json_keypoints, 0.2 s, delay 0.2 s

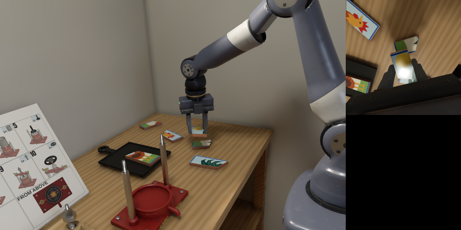R 508 -27 89, 3 -5 -100, -75 -66 1, 43. Base. Camera 56 717 476, 56 -75 -35, -82 -57 -8
{"arm": {"points": [503.7, -20.8, 208.7, 531.4, -6.7, 88.6, 484.3, -48.0, 89.2]}, "base": [0.0, 0.0, 0.000]}

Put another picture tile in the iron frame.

{"arm": {"points": [595.8, 40.9, 203.4, 613.7, 61.7, 83.6, 590.7, 14.0, 83.6]}, "base": [0.1, -0.1, 0.000]}
